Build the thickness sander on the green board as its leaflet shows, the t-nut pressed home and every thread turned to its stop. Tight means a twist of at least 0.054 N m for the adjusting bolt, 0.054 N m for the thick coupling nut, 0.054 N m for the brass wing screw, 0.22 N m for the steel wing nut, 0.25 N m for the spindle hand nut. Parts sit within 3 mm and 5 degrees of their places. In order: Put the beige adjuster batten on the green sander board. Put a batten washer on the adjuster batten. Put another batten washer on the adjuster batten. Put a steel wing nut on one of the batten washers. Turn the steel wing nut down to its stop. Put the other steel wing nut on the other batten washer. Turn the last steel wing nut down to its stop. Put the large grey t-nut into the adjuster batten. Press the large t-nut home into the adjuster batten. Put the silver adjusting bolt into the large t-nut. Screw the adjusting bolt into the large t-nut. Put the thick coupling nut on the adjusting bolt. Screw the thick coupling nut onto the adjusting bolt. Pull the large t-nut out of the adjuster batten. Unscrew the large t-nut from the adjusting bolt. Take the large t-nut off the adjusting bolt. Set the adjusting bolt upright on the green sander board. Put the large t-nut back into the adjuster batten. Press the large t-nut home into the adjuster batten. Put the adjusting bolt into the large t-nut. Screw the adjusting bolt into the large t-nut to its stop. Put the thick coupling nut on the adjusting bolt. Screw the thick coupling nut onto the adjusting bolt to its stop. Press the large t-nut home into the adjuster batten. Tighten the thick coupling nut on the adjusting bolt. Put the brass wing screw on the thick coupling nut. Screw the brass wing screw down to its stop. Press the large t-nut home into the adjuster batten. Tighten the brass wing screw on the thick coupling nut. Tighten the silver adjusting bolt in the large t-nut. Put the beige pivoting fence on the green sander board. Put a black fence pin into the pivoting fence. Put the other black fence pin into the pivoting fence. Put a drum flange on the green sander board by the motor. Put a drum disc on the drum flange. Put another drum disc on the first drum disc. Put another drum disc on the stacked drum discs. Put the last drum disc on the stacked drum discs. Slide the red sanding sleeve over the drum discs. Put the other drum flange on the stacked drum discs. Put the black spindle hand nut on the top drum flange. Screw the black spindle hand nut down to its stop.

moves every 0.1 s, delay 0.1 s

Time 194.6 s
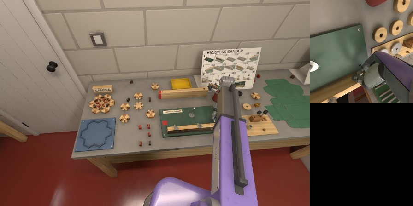C552 R586691365447549430564577505000t515537621i516564622m507532570r493529564l483531557e588639373

hold
hold
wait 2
R495502498
R489504497501501501500
R487505496
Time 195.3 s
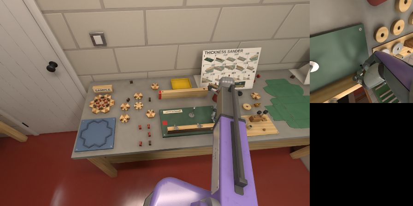C552 R585691365447549431564577505000t515537621i516564622m507532570r493529564l483531557e588639372

R489504496501501500500
R494503496
R498502496
hold
hold
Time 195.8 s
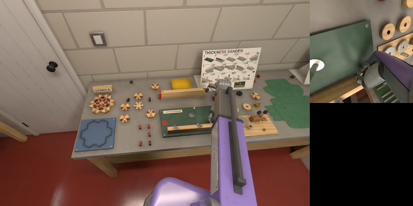C552 R581694364446550432564577505000t515537621i516564622m507532570r493529564l483531557e585641370

hold
R500500498t500512495i502486497r499500498l501500500
R500501498i502487497
R501501497t501511496
R501499497t501510496i502487497
R500499497500500499500i502488497l500500501
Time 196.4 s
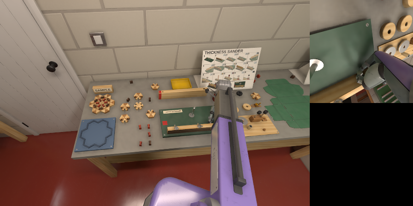C552 R581694363446550432564577506000t514537621i516564622m507532570r492529564l483531556e585642369

R500499498500500496500
R499498498501500487500t501509496
R497497499502500476500
R496497499503500470500i501489498
R496497499503500467500
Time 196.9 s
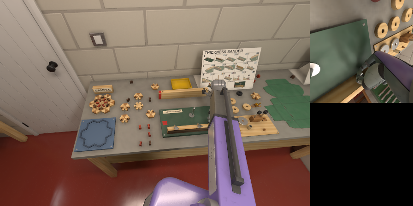C552 R581694363459561433579561506000t514537621i516564622m507532570r492529564l482531557e577640368

R496498499503499466500
R496498499503499469500t502511497i502488497
R497499499502499480500
R499499499501500491500
hold
